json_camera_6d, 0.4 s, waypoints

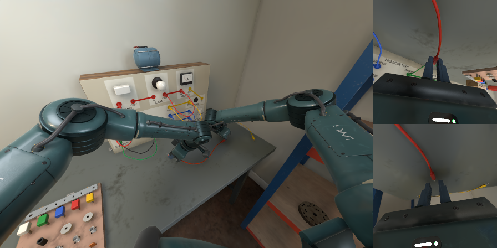R 206 70 696, 46 46 76, -61 -46 65, 20. L -62 135 543, -52 52 68, -45 51 -73, 10. Base. Head -14 35. Camera 501, 0 -82 -57
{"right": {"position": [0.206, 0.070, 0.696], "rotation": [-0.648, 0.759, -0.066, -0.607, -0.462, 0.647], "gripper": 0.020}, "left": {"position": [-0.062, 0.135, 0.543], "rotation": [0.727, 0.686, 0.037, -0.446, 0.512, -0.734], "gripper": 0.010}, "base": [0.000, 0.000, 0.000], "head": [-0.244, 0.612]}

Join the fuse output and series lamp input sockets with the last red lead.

{"right": {"position": [0.210, 0.094, 0.714], "rotation": [-0.657, 0.752, -0.055, -0.588, -0.465, 0.662], "gripper": 0.020}, "left": {"position": [-0.062, 0.135, 0.543], "rotation": [0.727, 0.686, 0.037, -0.446, 0.512, -0.734], "gripper": 0.000}, "base": [0.000, 0.000, 0.000], "head": [-0.246, 0.611]}
